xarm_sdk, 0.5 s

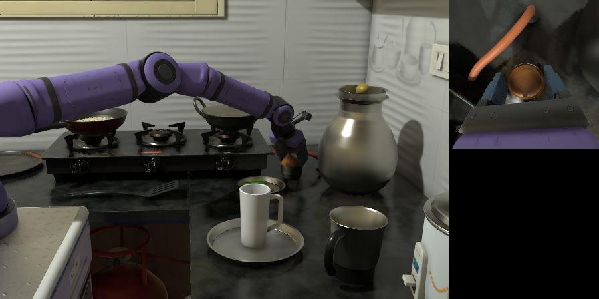R 782 -843 68, 35 -35 -87, -71 -71 0, 67. Camera -677 -515 541, 95 -7 -29, -7 -100 0
arm.set_servo_cartesian([782.2, -842.6, 68.3, -179.7, -29.6, -45.3])
arm.set_gripper_position(606)

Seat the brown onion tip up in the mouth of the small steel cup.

arm.set_servo_cartesian([774.3, -834.7, 101.7, -179.7, -29.5, -45.3])
arm.set_gripper_position(850)
